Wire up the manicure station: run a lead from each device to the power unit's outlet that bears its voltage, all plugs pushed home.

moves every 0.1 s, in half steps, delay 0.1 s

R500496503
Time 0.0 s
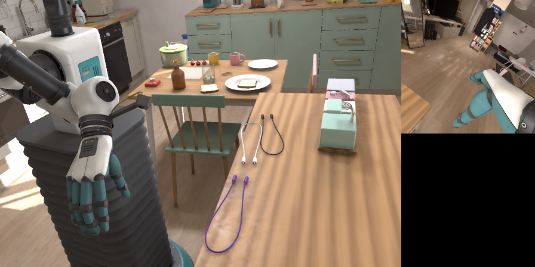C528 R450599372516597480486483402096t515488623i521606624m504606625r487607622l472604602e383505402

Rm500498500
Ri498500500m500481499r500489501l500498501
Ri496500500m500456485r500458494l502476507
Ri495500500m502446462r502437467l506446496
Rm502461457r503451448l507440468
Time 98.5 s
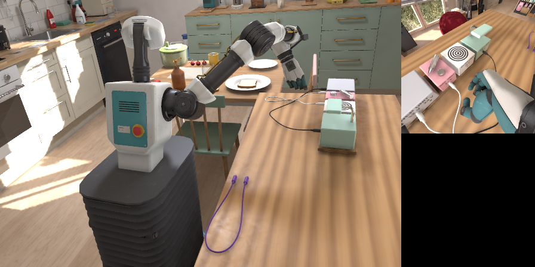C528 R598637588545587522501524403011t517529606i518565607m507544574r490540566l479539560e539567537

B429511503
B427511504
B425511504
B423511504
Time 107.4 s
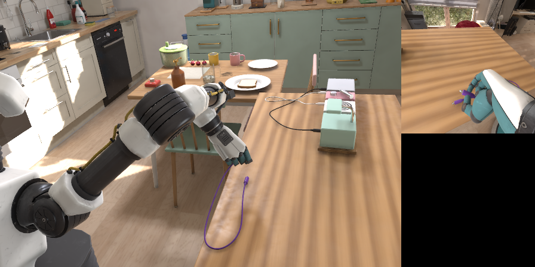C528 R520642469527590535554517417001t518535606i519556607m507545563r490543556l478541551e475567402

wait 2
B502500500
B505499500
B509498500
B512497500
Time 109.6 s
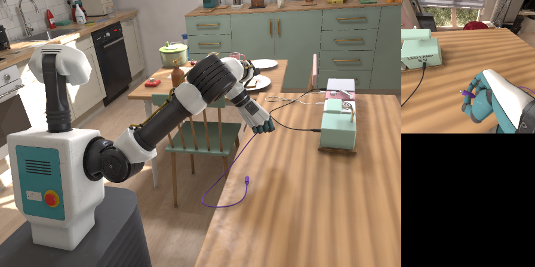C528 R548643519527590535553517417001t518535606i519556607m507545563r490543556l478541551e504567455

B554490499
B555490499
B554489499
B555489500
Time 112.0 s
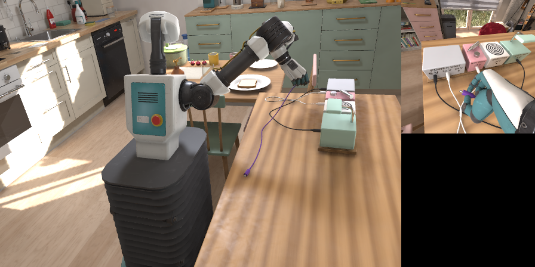C528 R605642619528590535552517416001t518535606i519556607m507545563r490543556l478541551e560567553

B514497500
B511498500
B507499500
hold
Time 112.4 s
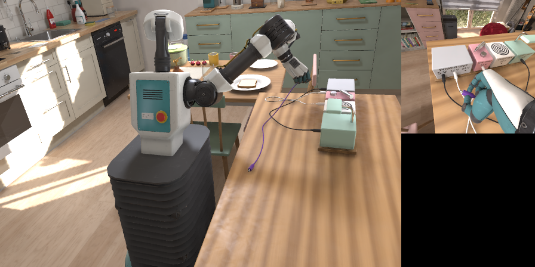C528 R608643623527590535552517416001t518535606i519556607m507545563r490543556l478541551e562567557

hold
hold
hold
R504504493500510503500
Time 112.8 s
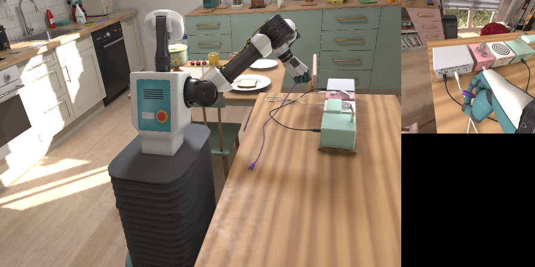C528 R608642624528590535552517416001t518535606i519556607m507545563r490543556l478541551e562567557

R509510484499522507500
R515518476499534510500
R518522470499542513500
R519526466499552513500
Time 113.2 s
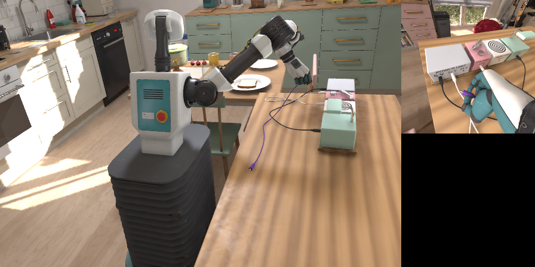C528 R610645620528591530537518409001t518535606i519556607m507545563r490543556l478541551e564570560

R520526464499556516500
R520526467500556514500
R520526470502552513500
R518526475502548510500
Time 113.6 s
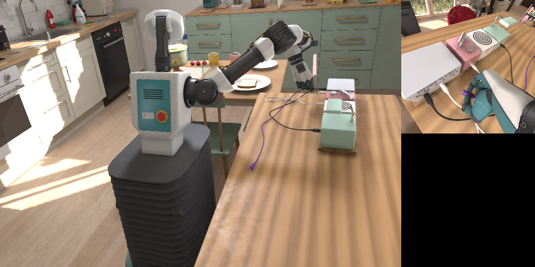C528 R615651614528594519500520402001t518535606i519556607m507545563r490543556l478541551e567576564

R515524481502542510500
R512520487502534507500
R510516490503528506500
R508512491502522504500
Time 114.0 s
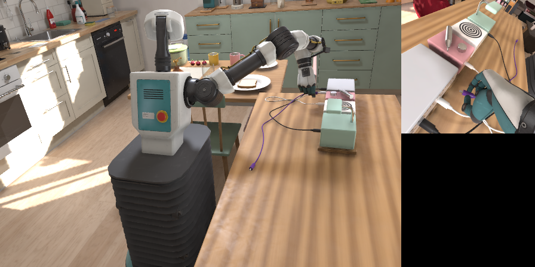C528 R618657610527595513472520406001t518535606i519556607m507545563r490543556l478541551e570581568

R505508494503516503500
R501504496
hold
R497496497500500500500
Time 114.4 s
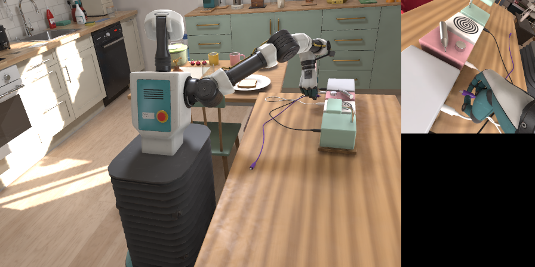C528 R620659609526596512463521410001t518535606i519556607m507545563r490543556l478541551e571583568

hold
hold
R503496497499504499500
R510496495499506499500
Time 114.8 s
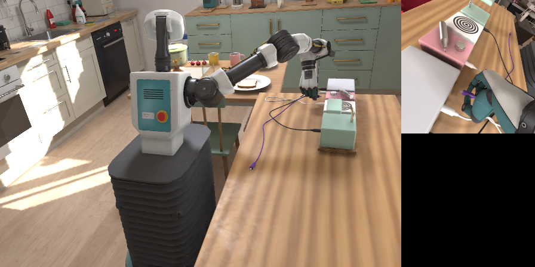C528 R620659609526596511462521410001t518535606i519556607m507545563r490543556l478541551e571583569

R514496494499506499500
R511496494500504500500
R510496493
R507494493501502499500
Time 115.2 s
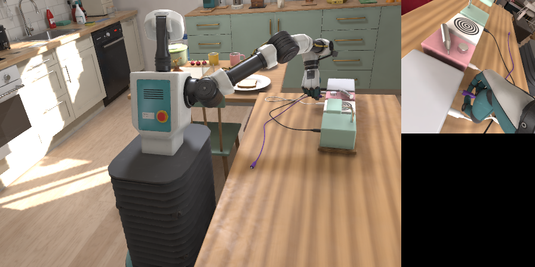C528 R623659608527596510459520411001t518535606i519556607m507545563r490543556l478541551e571585570

R507494493
R507496496
R506496497500502500500
R504496498
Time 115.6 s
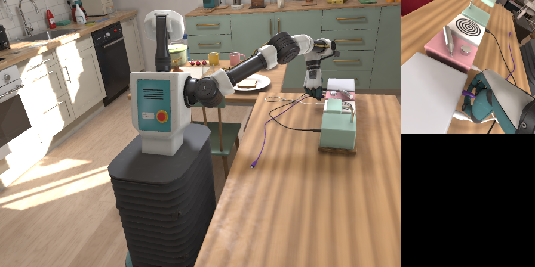C528 R625659607527596510459521411001t518535606i519557607m507545563r490543556l478541551e571586570

Rt502511494l500501500
Rt502514493i503487492
R500496497t502516491i503485490
Rt503518490i504483489
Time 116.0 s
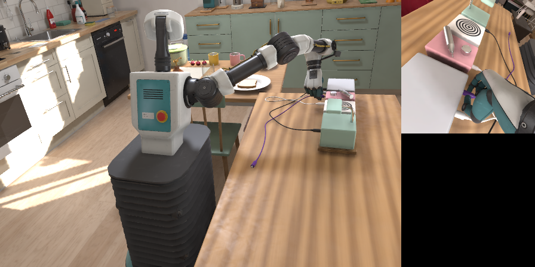C528 R625659607527596510458521412000t518535605i519557607m507545563r490543556l478542551e571586570

Rt503520488i504481487
R503496497500502500500t503520487i504480486
R507496496500504500500
R507496496500506500500
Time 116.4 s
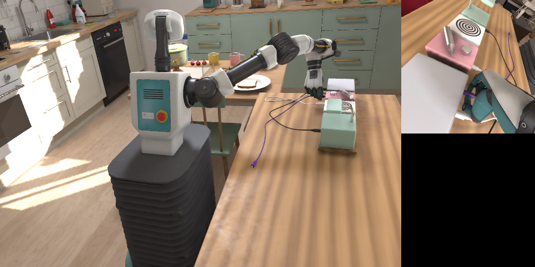C528 R625659607527596509457521412000t517536605i519557607m507545563r490543556l478542551e571586571

R508496497
R507496496499504499500
R507496496
R507496496
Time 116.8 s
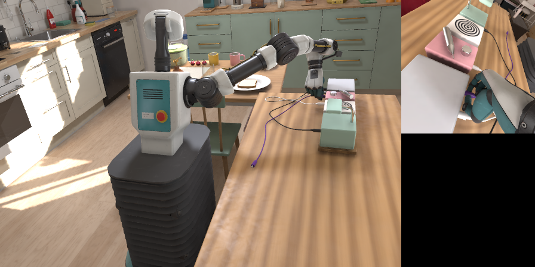C528 R626659607527596508455520413000t516536605i519557607m507545563r490543556l478542551e571587572

R508496494501500499500
hold
hold
hold
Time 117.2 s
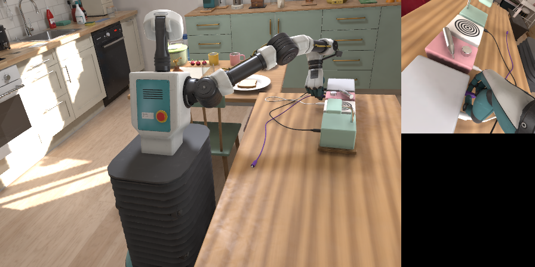C528 R626659607528596508455520413000t516536605i519557607m507545563r490543556l478542551e571587572

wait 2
R508498494
hold
R510498493t506520488
hold
R507498493
Rt504520487
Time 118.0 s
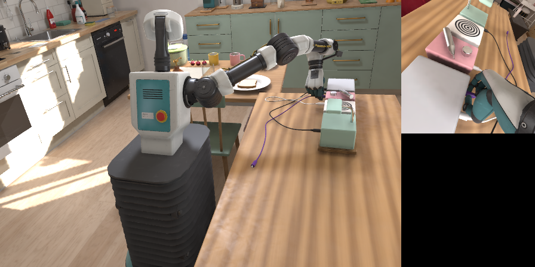C528 R626659607528596508455520413000t516536605i519557607m507545563r490543556l478542551e571587572

hold
R508498494
hold
hold
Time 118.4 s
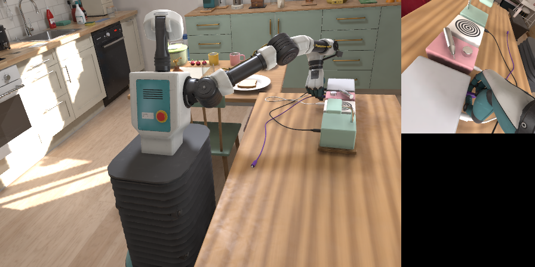C528 R627659606528596508455520413000t515536605i519557607m507545563r490543556l478542551e572587572

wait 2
R505496494
R507498493
R508498494
R510496495
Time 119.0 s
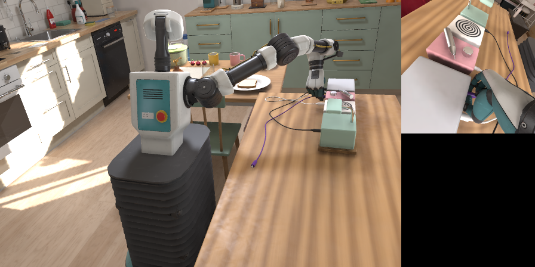C528 R627659606528596508455520413000t514536605i519557607m507545563r490543556l478542551e572588572

hold
R507494496
R505492494
R507492493
R508492494
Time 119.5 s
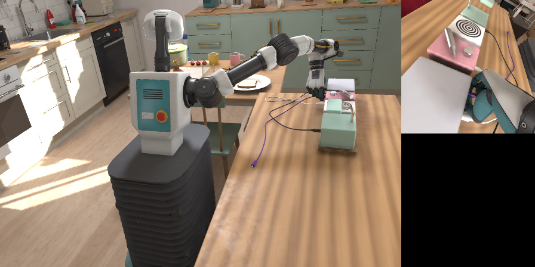C528 R627659606528596508455520413000t514536605i519557608m507545563r490543556l478542551e572588572

R508492497
R507494496t507519487
hold
hold
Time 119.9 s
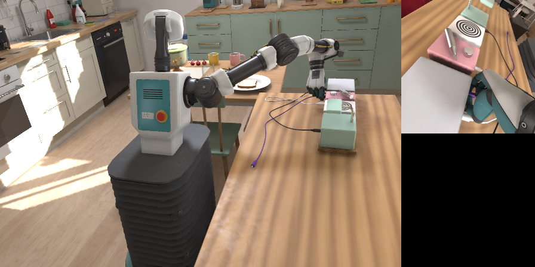C528 R627659606528596508454520413000t514537605i519557608m507545563r490543556l478542551e572588572

R508496494
hold
R504496496
R499494499
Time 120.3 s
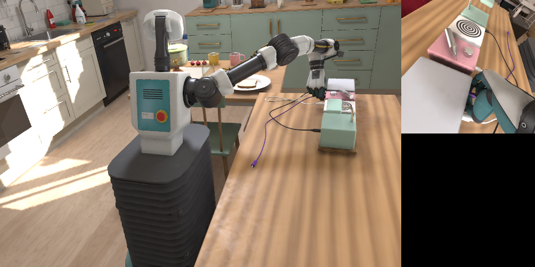C528 R627659606528596508455520413000t514537605i519557608m507545563r490543556l478542551e572588572

R494494500
R492494500
hold
hold
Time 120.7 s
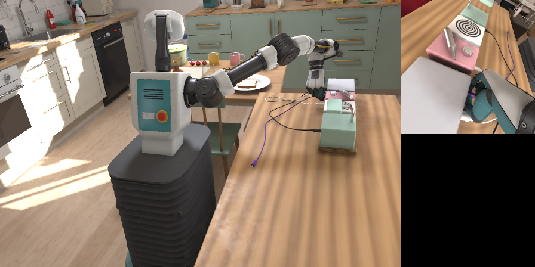C528 R627659606528596508455520413000t516536606i519556607m507545563r490543556l478542551e572587571

Rt505517490i503483489
Rt504513493i502487492m500501499r500501499l500500499
Rt504508495i501491495
Rt503506497i501493496r500500499
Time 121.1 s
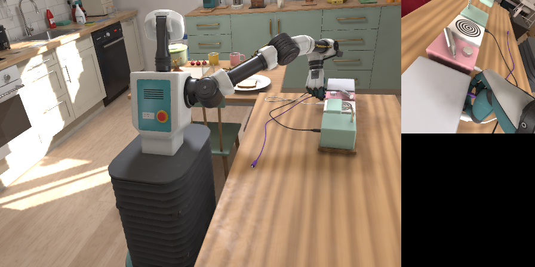C528 R627659606528596508455521413001t517535606i519556608m507546562r490544555l478542550e571587571

Rt500502499i500498499m500499501r500499500l500500501
R496494499t499500500i500501500r500499501
Rt499497500i500503500
R496492499t500495501i500505500
R496488499t500494500i499507499m500499505r500498503l501498503
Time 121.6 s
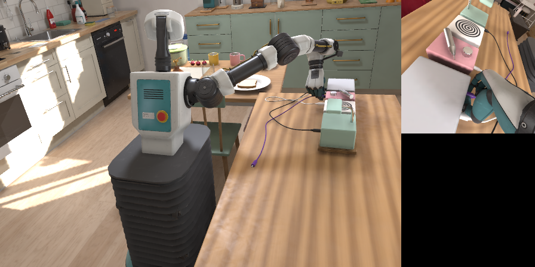C528 R627659607528596508455520413005t516533606i519559608m507545563r490543556l478542551e571587571

R496480499t501497500i499505500m500499506r500498506l501497505
R496472499m500500506r500499504l501499503
R493464499t501501500m500500506r500500502l500500502
R493456499m499500505r500500502l500500502
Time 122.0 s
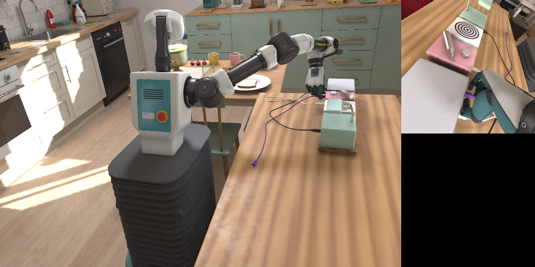C528 R626655607528596508455520413011t517528607i518565608m507544569r490541561l478540555e571585571

R492454500
R493460499m500500502r500500502
R493470499r500500502l501500502
R496482499i500499500r500500502
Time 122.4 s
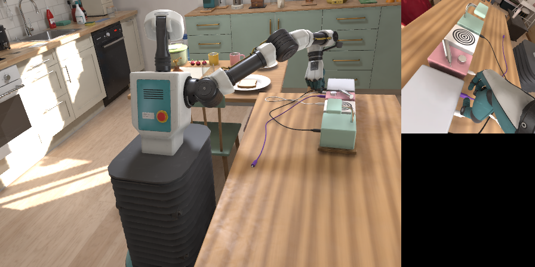C528 R625648607528596508455521413010t517529607i518565608m506544574r490541563l478540557e570582570

Rr500500502
Rl500500501
R496496499r500499501
hold
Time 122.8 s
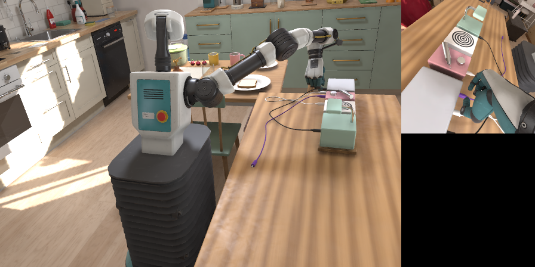C528 R625646607528596508455520413010t518529607i518564608m506544574r490540566l479540559e569582570

hold
hold
R496494499
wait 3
R475490509500506497500
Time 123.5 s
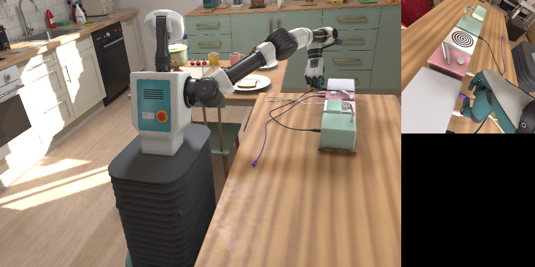C528 R625646607528596508455521413010t518529607i518564608m506544574r490540566l479540559e569582570

R451484523498512496500
R422476536497516492500
R406474541495520490500
R403472538497520489500
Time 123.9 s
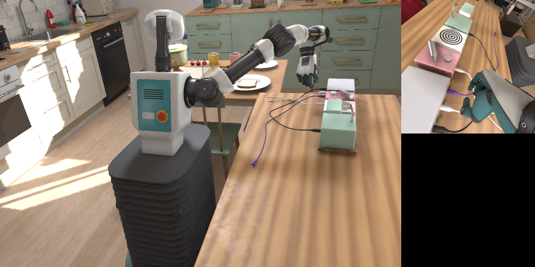C528 R613643614533594503447521418010t518529607i518564608m506544574r490540566l479540559e566576572

R413476531498520490500
R427478525500516492500
R441482519500512494500
R463488510500506497500
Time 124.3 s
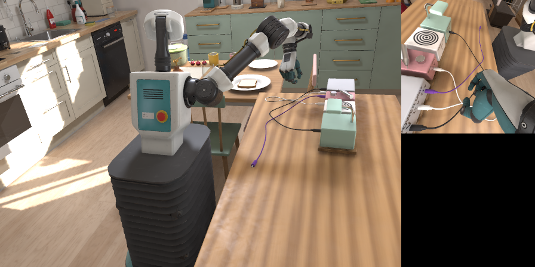C528 R598639619539592498440524424010t518529607i518564608m506544574r490540566l479540559e561569574

hold
hold
R499496499500500500500
hold
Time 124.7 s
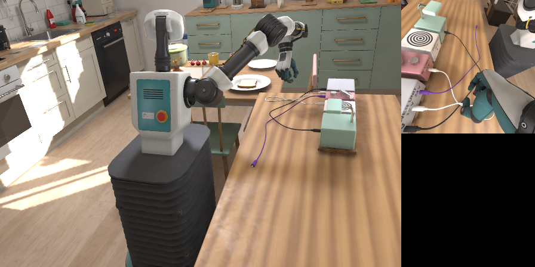C528 R597639619540592497439524424010t518529607i518564608m506544574r490540566l479540559e560569574

B499501497
B496504489
B492508476
B487513463
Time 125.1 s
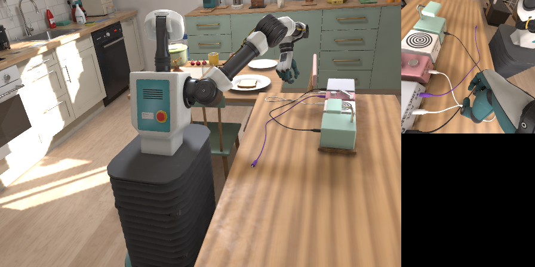C528 R597639614539592496437524426010t518529607i518564608m506544574r490540566l479540559e559569570

B482517452
B478521441
B475524432
B474526427
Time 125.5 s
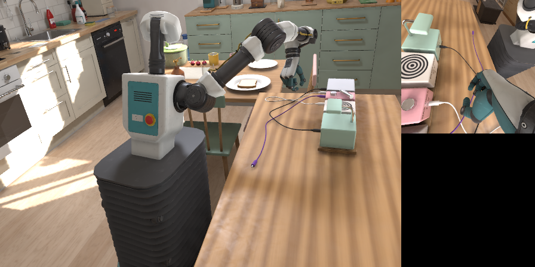C528 R595638583538592490426524437010t518529607i518564608m506544574r490540566l479540559e550568546

B472528422
B472529419
B472529419
B473527423
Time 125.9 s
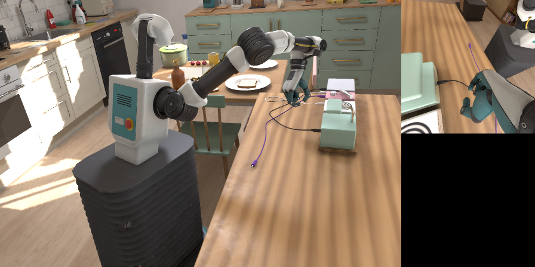C528 R584638542535592481413524456010t518529607i518564608m506544574r490540566l479540559e532569516

B474525427
B476524432
B480520443
B483517453
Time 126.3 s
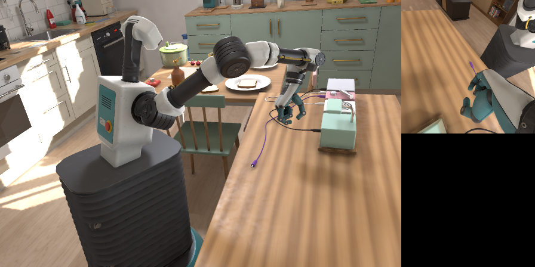C528 R568638509531592475407524474010t518529607i518564608m506544574r490540566l479540559e512569494

B487513463
B491508476
B496503489
hold
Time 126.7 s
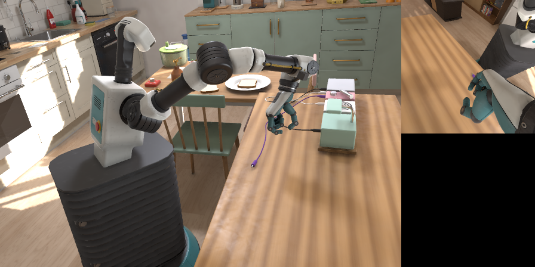C528 R560638498529592473405524481010t518529607i518564608m506544574r490540566l479540559e503569487

hold
hold
hold
hold
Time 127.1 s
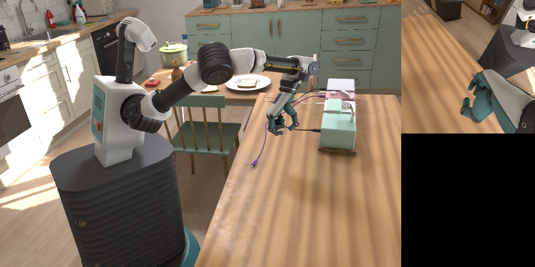C528 R560639498529592473405524481010t518529607i518564608m506544574r490540566l479540559e503569487

hold
hold
R484508502500510503500
R468518505502520507500
R451532506502530513500
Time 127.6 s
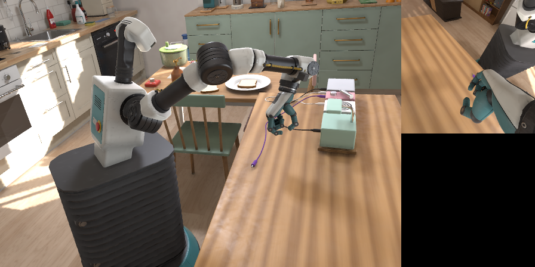C528 R558640498527592471404523485010t518529607i518564608m506544574r490540566l479540559e503570485

R441540507500538514500
R437546509500542517500
R437548512500544517500
R442544509500540517500
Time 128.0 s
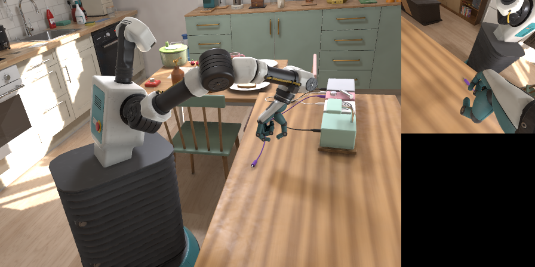C528 R547648499509594468401513510010t518529607i518564608m506544574r490540566l479540559e505575480

R451538508502536516500
R458530507502530513500
R466524507500526511500
R473518505500518508500
